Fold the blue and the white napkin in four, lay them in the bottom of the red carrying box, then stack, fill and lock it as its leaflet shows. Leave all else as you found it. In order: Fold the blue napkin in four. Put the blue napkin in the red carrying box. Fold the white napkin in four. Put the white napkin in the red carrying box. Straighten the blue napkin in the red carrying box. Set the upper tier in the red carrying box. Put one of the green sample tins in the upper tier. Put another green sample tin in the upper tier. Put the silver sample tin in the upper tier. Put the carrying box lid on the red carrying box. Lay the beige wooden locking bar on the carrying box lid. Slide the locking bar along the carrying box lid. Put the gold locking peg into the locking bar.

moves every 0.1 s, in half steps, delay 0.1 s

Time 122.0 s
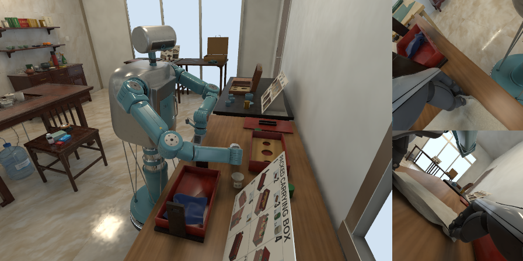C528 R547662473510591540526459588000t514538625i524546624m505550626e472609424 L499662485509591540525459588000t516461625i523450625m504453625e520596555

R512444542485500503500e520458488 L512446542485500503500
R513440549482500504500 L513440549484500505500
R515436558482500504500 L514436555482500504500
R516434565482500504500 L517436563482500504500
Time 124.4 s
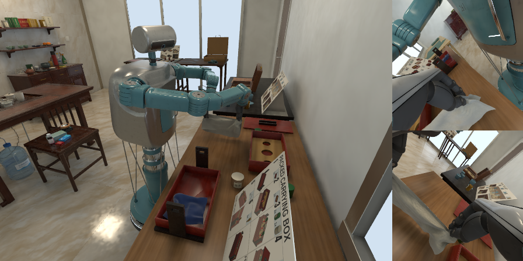C528 R561628528500600500528500596000t514538624i524546624m505550626e500579462 L513628539500600500527500596000t516461625i523450625m504453625e513583633

hold
hold
hold
hold
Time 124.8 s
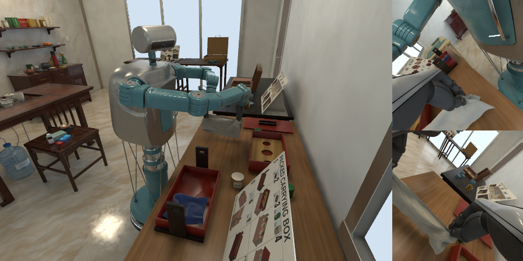C528 R561628528500600500528500596000t514538624i524546624m505550626e500579462 L513628539500600500527500596000t516461625i523450625m504453625e513583633

hold
hold
hold
hold
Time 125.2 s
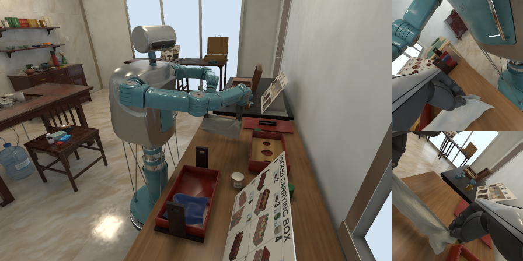C528 R561628528500600500528500596000t514538624i524546624m505550626e500579462 L513628539500600500527500596000t516461625i523450625m504453625e513583633

hold
hold
Rt503519493i496492496m499493496
Rt502506497i497502500m499505499
Rt502487500i498520502m499522502
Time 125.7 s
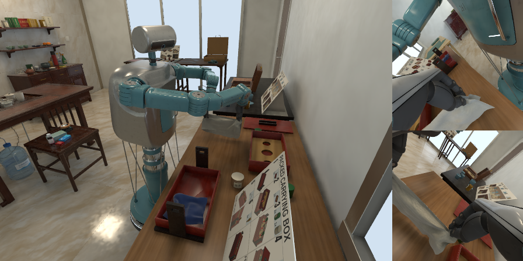C528 R561628528500600500528500596000t513539624i524546624m505550626e500579462 L513628539500600500527500596000t516461625i523450625m504453625e513583633

Rt502477501i499524501m500524500
Rt502477501i499522500
Rt500488500i499515499m500509498
hold
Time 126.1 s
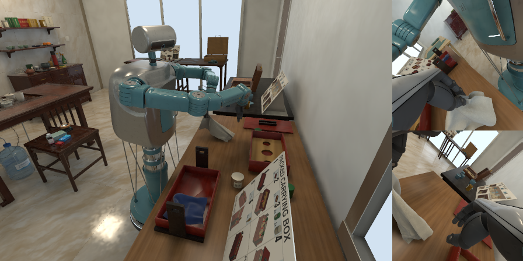C528 R561628528500600500528500596035t515521625i522569626m504573626e500579462 L513628539500600500527500596000t516461625i523450625m504453625e513583633

hold
Ri500501500
hold
hold
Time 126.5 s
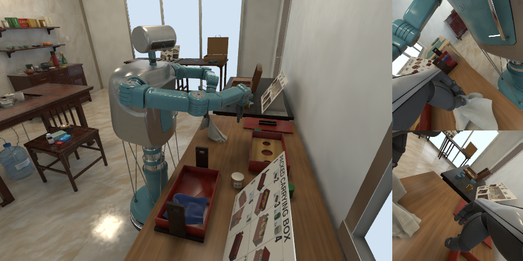C528 R561628528500600500528500596045t515517624i521577625m504577625e500579462 L513628539500600500527500596000t516461625i523450625m504453625e513583633

hold
R497496492501504503500
R493486474503510504500e498486461
R487472451503518506500 L503494499500496500500e501490503
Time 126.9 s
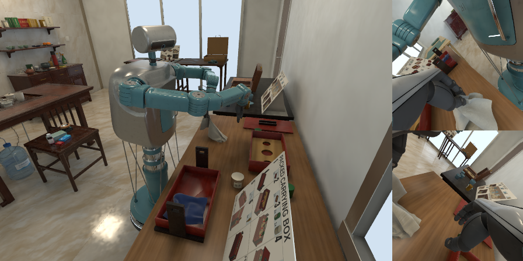C528 R561628528500600500529500596045t515517624i521577625m504577625e500579462 L513628539500600500527500596000t516461625i523450625m504453625e513583633

R482462427506528510500 L506478497500484500500
R473458414509538514500 L512460495500468500500
R462464408512548515500 L515444492500454500500
R453472412515554515500 L521432491500446500500
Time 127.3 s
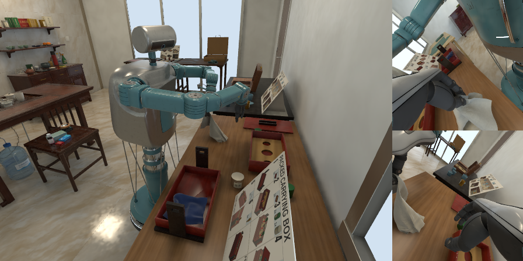C528 R557621514494600505547499588045t515517624i521577625m504577625e496575443 L514624539500600500516500599000t516461625i523450625m504453625e513580633

R445486424519558515500 L522426489500440500500
R439494435522558514500e428490399 L522426489500438500500
R439500439523558512500 L524430488500438500500
R439500439521558511500 L528436485500438500500
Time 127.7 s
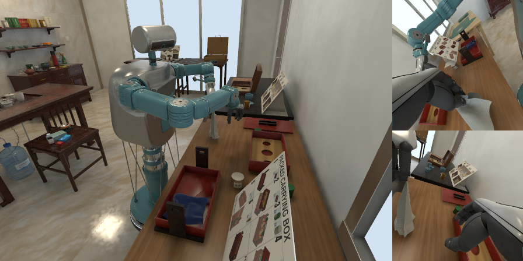C528 R546617498490597521579495562045t515517624i521577625m504577625e483572420 L519609537500600500474500597000t516461625i523449625m504454625e516573632

R438502441522560514500 L530444482500438500500e532456451
R437502443522558514500 L532452478500438500500
R439502444521556511500 L535458476500438500500
R447500450520552510500 L539464473500438500500
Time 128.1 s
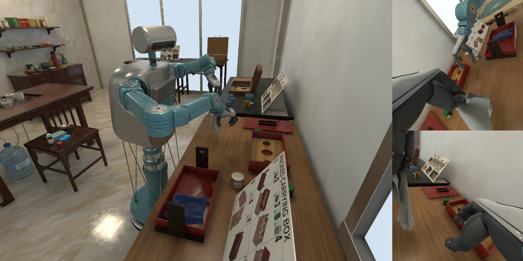C528 R534617486496592539597495522045t515517624i521577625m504577625e465573404 L525597533500600500435500576000t516461625i523449625m504454625e522565622

R460500461515540510500 L540472471500438500500
R473502474510526507500 L540476471500440500500
R488502489 L540478471500442500500e513452432
R497500496502504501500 L536480474500448500500e504442441
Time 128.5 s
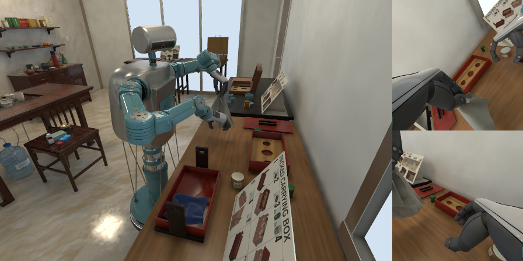C528 R525617478504587550600500492045t515517624i521577625m504577625e452575398 L533590527500600500408499540000t516460625i523449626m504454625e528558607

L528484481501458498500e497442453
L518490487501472498500e495460470
Le497478489
hold
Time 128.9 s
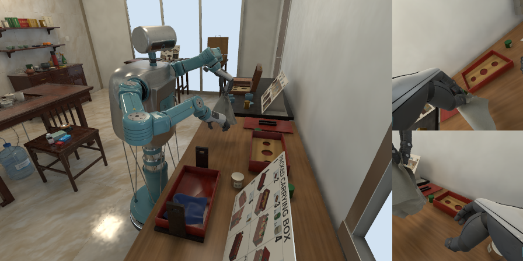C528 R525617477505586550600500491045t515517624i521577625m504577625e451575398 L539587523500600501400500510000t517460625i523449626m504454625e528547597

hold
hold
hold
hold
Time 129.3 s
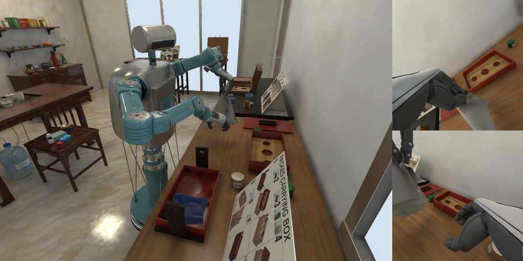C528 R525617477505586550600500491045t515517624i521577625m504577625e451575398 L539587523500600501400500509000t517460625i523449626m504454625e528547597

hold
L498498499
hold
hold
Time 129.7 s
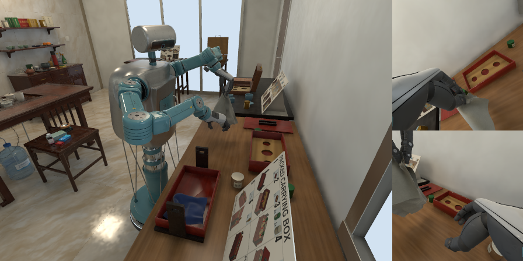C528 R525617477505586550600500491045t515517624i521577625m504577625e451575398 L539587523500600501400500509000t517460625i523449626m504454625e528547597

hold
hold
hold
hold
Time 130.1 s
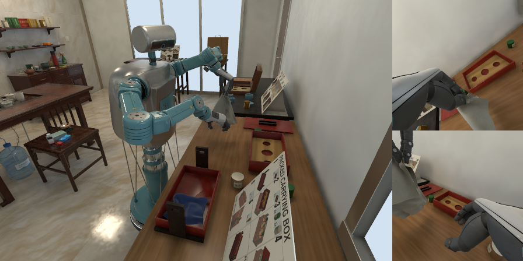C528 R525617477505586550600500491045t515517624i521577625m504577625e451575398 L539587523500600501400500509000t517460625i523449626m504454625e528546596

hold
hold
hold
hold
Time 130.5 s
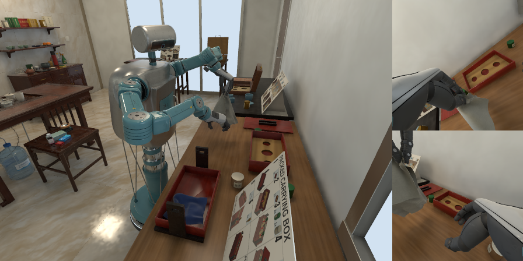C528 R525617477505586550600500491045t515517624i521577625m504577625e451575398 L539587523500600501400500509000t517460625i523449626m504454625e528546596

hold
hold
hold
hold
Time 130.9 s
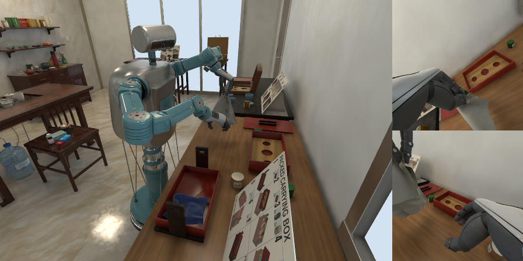C528 R525617477505586550600500491045t515517624i521577625m504577625e451575398 L539587523500600501400500509000t517460625i523449626m504454625e528546596

hold
hold
hold
R508496520501492498500t500504500i500497500m501497500
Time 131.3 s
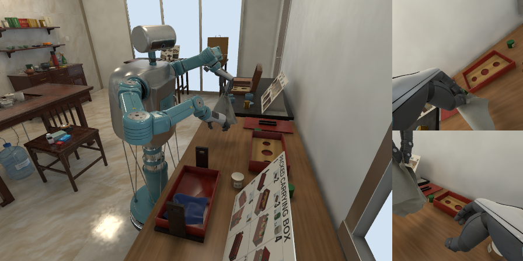C528 R525617477505586550600500491045t515517624i521577625m504577625e451575398 L539587523500600501400500509000t517460625i523449626m504454625e528546596

R518490539503484495500t500505500i500495500m501496500
R527486557505478491500t500502500i500499500m501500500
R530484568507476490500t501508499i500496500m500498500
R534482574507474490500t500502500i500499500m499500500
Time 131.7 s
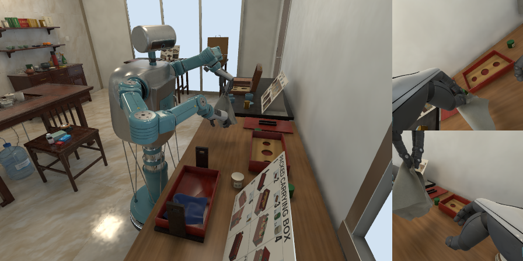C528 R528615484502585552600497500039t515520625i521574625m505574625e457576401 L539587523500600501400500509000t517460625i523449626m504454625e528546596

R535480575507472490500t500507499i500495500m500497500e561496534
R534480574507472490500t500498500i500501500e559492538
R532482573507474490500t500497500i500501500m500499500
R519488571506480492500
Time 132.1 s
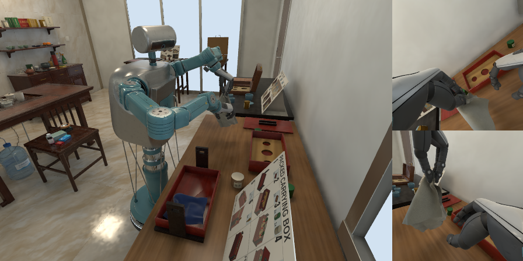C528 R535611500497583556597490520031t515525624i521571625m504572625e470575408 L539587523500600501400500509000t517460625i523449626m504454625e528547596

R507496569503488495500
R497502557
R493504544
R494504524
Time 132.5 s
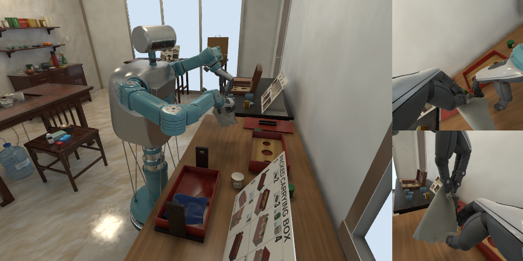C528 R537610514494582558594486530036t515522624i521572625m504572625e479577416 L539587523500600501400500509000t517460625i523449626m504454625e528547596

hold
hold
hold
hold
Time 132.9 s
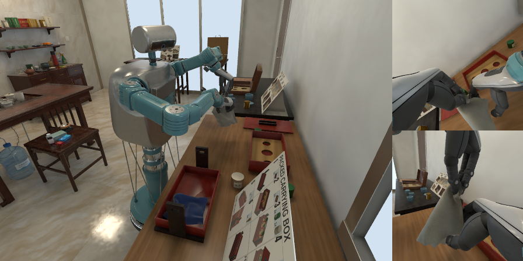C528 R536610517494581558594486529036t515522624i521572625m504572625e481578418 L539587523500600501400500509000t517460625i523449626m504454625e528547596

hold
hold
hold
hold
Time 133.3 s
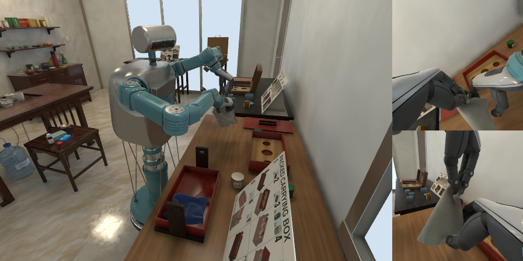C528 R536610517494581558594486529036t515522624i521572625m504572625e481578418 L539587523500600501400500509000t517460625i523449626m504454625e528547596

hold
hold
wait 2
Rt500504500i500496500m500496500
hold
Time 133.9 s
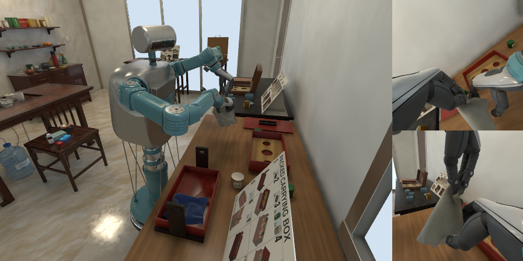C528 R536610517494581558595486529035t515522624i521572625m504572625e481578418 L539587523500600501400500509000t517460625i523449626m504454625e528547596

Rt500504500i500496500m500496500
Rt500503500i500495500m500496500
Rt500503500m500496500
Rt500503500i500495500m500496500
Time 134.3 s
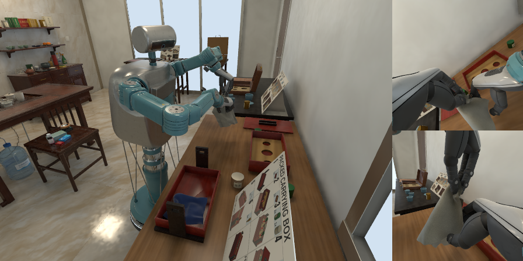C528 R536610517494581558595486529025t515526624i521566625m504567625e481578418 L539587523500600501400500509000t517460625i523449626m504454625e528547596

Rt500503500i500495500m500496500
Rt500504500i500495500m500496500
Ri500495500m500496500
Rt500504500i500495500m500496500
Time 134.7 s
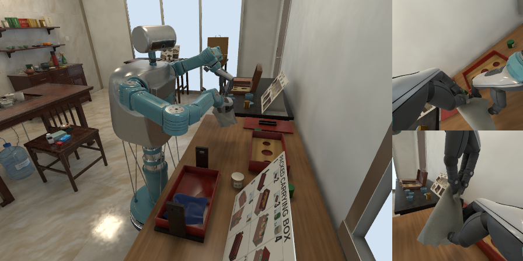C528 R536610517494581558595486529015t516530624i521560625m504562625e481578418 L539587523500600501400500509000t517460625i523449626m504454625e528547596

Rt499504500i500495500m500496500
Rt499504500i500495500m500495500
Rt500504500i500495500m500495500
Rt500504500i500494500m500495500
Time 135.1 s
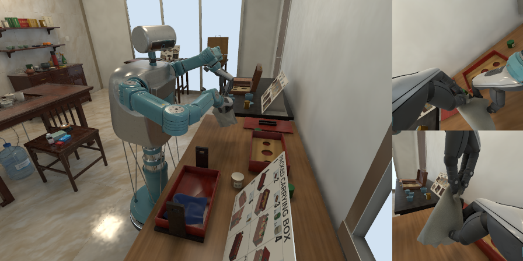C528 R536610517494581558595486529005t515535624i521554626m504556625e481578418 L539587523500600501400500509000t517460625i523449626m504454625e528547596

Rt500504500i500494499m500495500
Rt500504500i500495499m500495500
Rt500505500m500495500
Rt500506500m500496500
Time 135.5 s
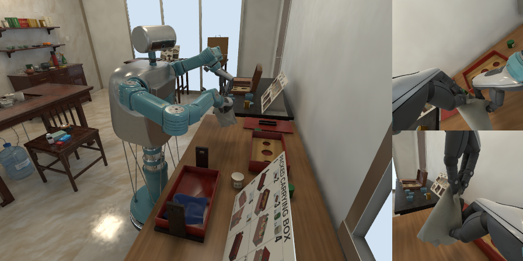C528 R536610517494581558594486529000t515537625i522551626m504550625e481578418 L539587523500600501400500509000t517460625i523449626m504454625e528547596

Ri499498499m500499499
Rt501510496i499492497m500497498
Rt502518493i498487495m501494497
Rt503524490i498484493m501492496
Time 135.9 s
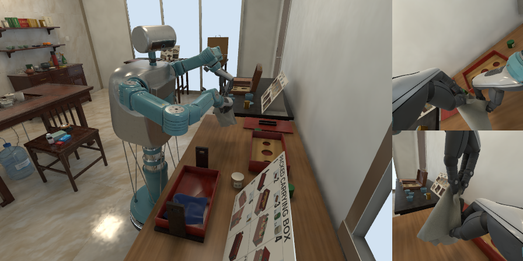C528 R536610517494581558594486529000t515538625i521549625m504549625e481578418 L539587523500600501400500509000t517460625i523449626m504454625e528547596

hold
hold
hold
hold
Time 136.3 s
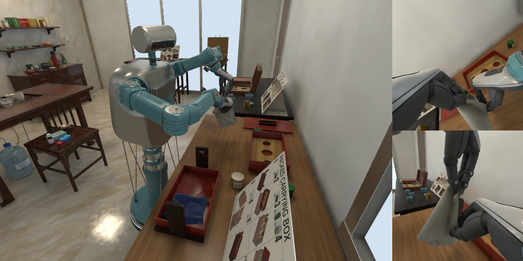C528 R536610517494581558595486529000t514539625i521547624m505548625e481578418 L539587523500600501400500509000t517460625i523449626m504454625e528547596

hold
hold
hold
hold
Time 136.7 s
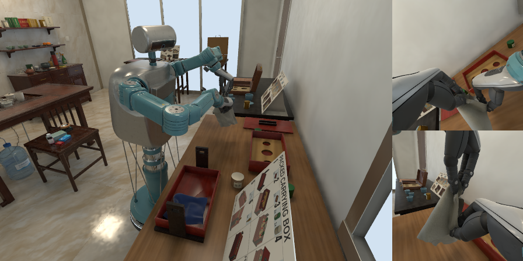C528 R536610517494581558595486529000t514539625i521547624m505548625e481578418 L539587523500600501400500509000t517460625i523449626m504454625e528547596

hold
hold
hold
hold
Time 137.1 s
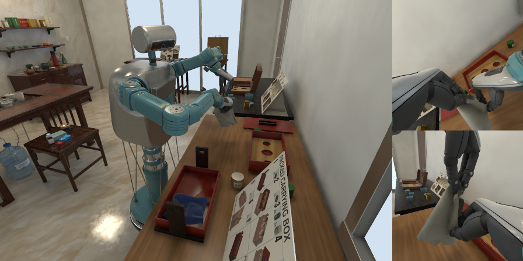C528 R536610517494581558594486529000t514539625i521547624m505548625e481578418 L539587523500600501400500509000t517460625i523449626m504454625e528547596

hold
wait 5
Lt500483493i497510496m500503498
Lt499499498i498497500m500489501
Lt499517500i500481500m500476501
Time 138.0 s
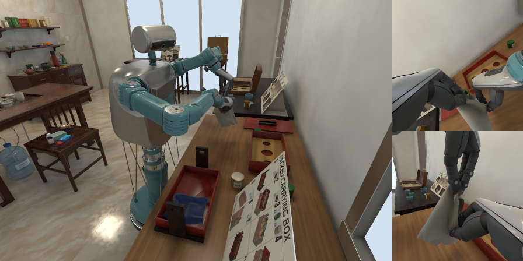C528 R536610517494581558595486529000t514539625i521547624m505548625e481578418 L539587523500600501400500509000t516460625i522448626m504454625e528547596

Lt499524501i499477500m500473502
Lt499521500m500484499
Li499490500m500490499
Li500496499
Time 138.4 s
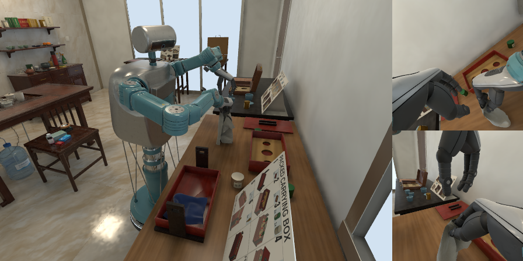C528 R536610517494581558595486529000t514539625i521547624m505548625e481578418 L539587523500600501400500509040t515481625i521426626m504427626e528547596

Lt500501500
hold
hold
R498494495498500499500
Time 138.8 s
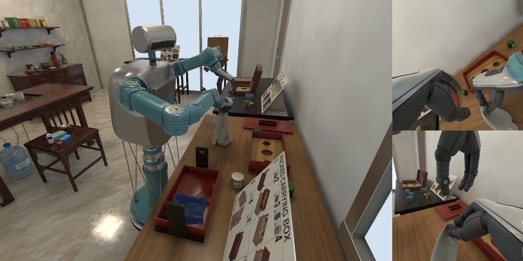C528 R536610517494581558594486529000t514539625i521547624m505548625e481578418 L539587523500600501400500509045t515484624i521423625m504423625e528547596

R497484485494500499500
R494476477491500500500
R493472474488500501500
R493470474487498500500e494458490 L502500513495502502500
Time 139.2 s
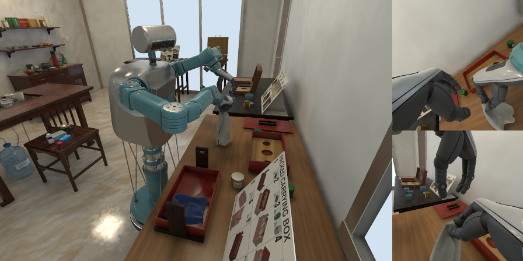C528 R535607514495584554594487530000t514539625i521547624m505548625e480575416 L539587523500600501400500509045t515483624i521423625m504423625e528547596

R495468475485498499500e494456490 L509502534487508502500
R494466477480500499500e497454496 L518506561478514504500
R494460477474500498500 L523510582470520505500
R495454479468500497500 L524528589464524508500
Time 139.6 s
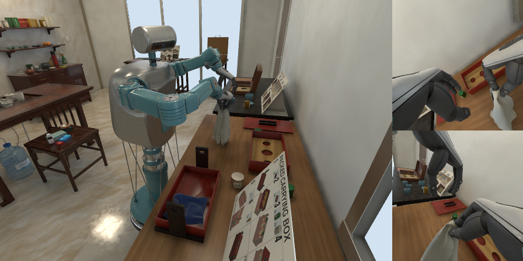C528 R534600508496590543594490532000t514539625i521547624m505548625e478566415 L542587531497599489401499516045t515483624i521423625m504423625e526551609

R495450479466500496500 L518552582460528513500
R497450480463500497500 L514572568460526513500
R498450478462500496500 L510582550463522510500
R497454480463500497500 L506584532471518508500
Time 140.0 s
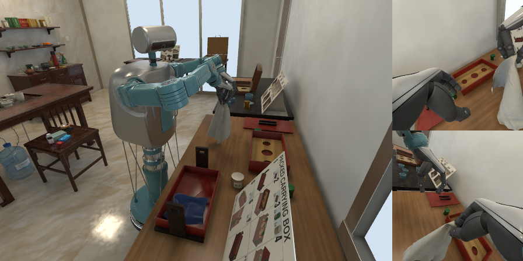C528 R533590502498598519594495534000t514539625i521547624m505548625e480554418 L545599546485592464406499535045t515483624i521423625m504423625e510567639

R495462484470500498500 L501582519481512506500e460520529
R497474489480500499500 L497580505489506503500
R498488495 L495580497
R501498498 L495574493
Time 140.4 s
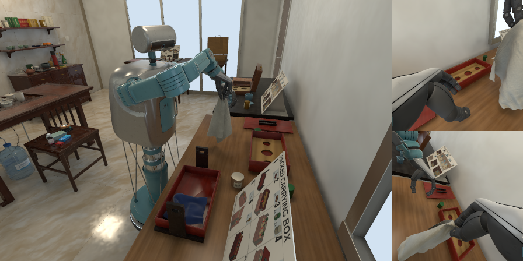C528 R532583499500600500594500534000t514539625i521547624m505548625e480544423 L544616549479586454409500542045t515483624i521423625m504423625e500572647

L495558493
L496538495
hold
L500504500
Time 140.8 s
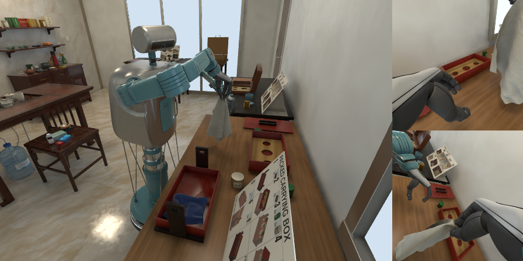C528 R533583499500600500594500534000t514539625i521547624m505548625e480543423 L543627548479586454409500542045t515483624i521423625m504423625e500577646

hold
hold
hold
hold
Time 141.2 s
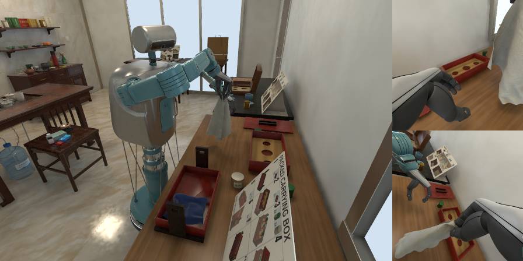C528 R533583499500600500594500534000t514539625i521547624m505548625e480544423 L543627548479586454409500542045t515483624i521423625m504423625e500577646

hold
hold
hold
hold
